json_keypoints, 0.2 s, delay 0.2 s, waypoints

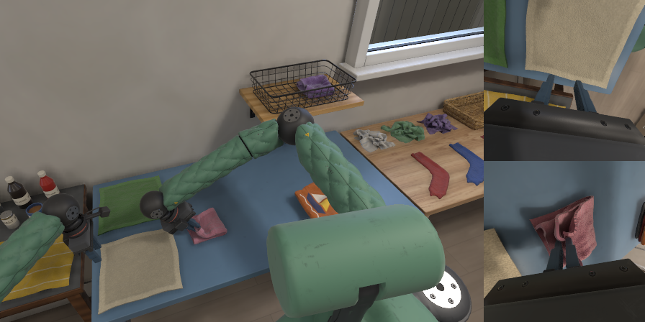R 662 100 810, 2 -56 -83, 4 -83 56, 7. L 630 419 883, 0 -14 -99, -100 5 0, 39. Base. Camera -73 221 1714, 71 -29 -64, -39 -92 -1
{"right": {"points": [659.5, 167.1, 909.0, 661.8, 111.1, 802.0, 662.9, 88.7, 817.2]}, "left": {"points": [630.1, 435.2, 1002.0, 600.1, 420.2, 883.0, 659.1, 417.0, 883.3]}, "base": [0.0, 0.0, 0.000]}

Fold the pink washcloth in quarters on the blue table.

{"right": {"points": [659.2, 173.3, 911.5, 661.7, 117.6, 804.5, 662.6, 96.8, 818.3]}, "left": {"points": [630.1, 435.1, 1002.2, 600.2, 420.1, 883.3, 659.2, 416.8, 883.5]}, "base": [0.0, 0.7, 0.000]}
